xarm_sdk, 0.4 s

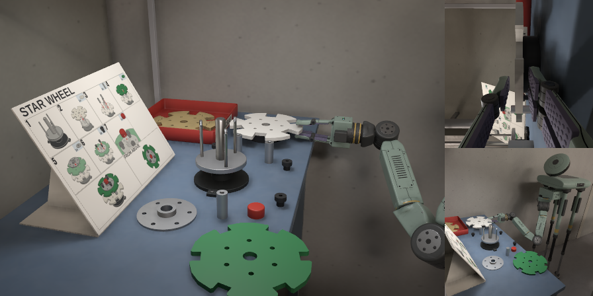R 748 -152 895, 100 0 0, 0 0 -100, 25. Base. Camera 616 1149 1380, 26 -88 -39, -96 -28 -1
arm.set_servo_cartesian([748.2, -151.9, 895.3, -89.8, 0.1, -89.9])
arm.set_gripper_position(174)
base.move(0.0, 0.0, 0.0)

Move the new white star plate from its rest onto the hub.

arm.set_servo_cartesian([764.8, -151.7, 896.3, -89.8, 0.1, -90.2])
base.move(0.1, 0.0, 0.0)
